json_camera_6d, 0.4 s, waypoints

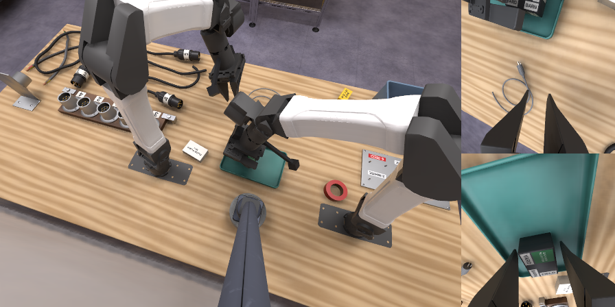R 66 11 651, -28 30 91, -36 85 -39, 64. L 3 -172 645, 33 50 80, -90 -9 42, 29. Camera 623, 0 -42 -91
{"right": {"position": [0.066, 0.011, 0.651], "rotation": [0.892, 0.435, 0.128, -0.359, 0.850, -0.387], "gripper": 0.064}, "left": {"position": [0.003, -0.172, 0.645], "rotation": [-0.280, 0.862, -0.422, -0.902, -0.085, 0.424], "gripper": 0.029}}

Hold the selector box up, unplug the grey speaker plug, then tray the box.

{"right": {"position": [0.084, 0.004, 0.613], "rotation": [0.894, 0.433, 0.118, -0.359, 0.848, -0.389], "gripper": 0.064}, "left": {"position": [0.003, -0.172, 0.645], "rotation": [-0.279, 0.863, -0.420, -0.901, -0.084, 0.425], "gripper": 0.029}}
